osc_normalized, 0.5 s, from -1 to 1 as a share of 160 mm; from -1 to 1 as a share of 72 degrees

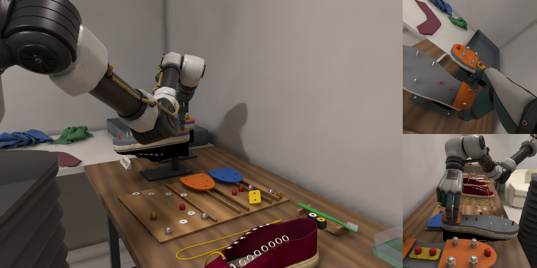R 616 -397 176, 0 0 -100, 93 36 0, 80, tips 15 0 124, 23 94 125, 6 94 125, -10 41 65, -21 39 60. Base. Camera -530 -368 418, 97 -10 -24, -10 -99 -1

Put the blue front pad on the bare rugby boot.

[-0.001, -0.002, 0.061, 0.000, 0.000, 0.000, -0.68, 0.001, -0.009, 0.000, 0.000, 0.019, -0.003, 0.000, 0.000, 0.000, 0.000, -0.004, 0.008, 0.000, 0.000, 0.000, 0.000, 0.000, 0.000]
